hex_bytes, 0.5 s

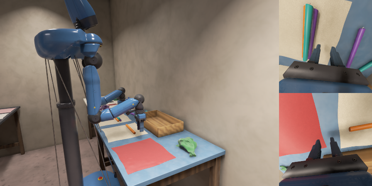R -12 456 1086, 0 100 0, -40 0 91, 32. L -196 471 1605, 0 100 0, 88 0 48, 34. Base. Camera 541, -1 17 99, 100 4 0

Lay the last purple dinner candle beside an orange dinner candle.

800800800800800800A7B788BDB8647FD80A6E8956800800800
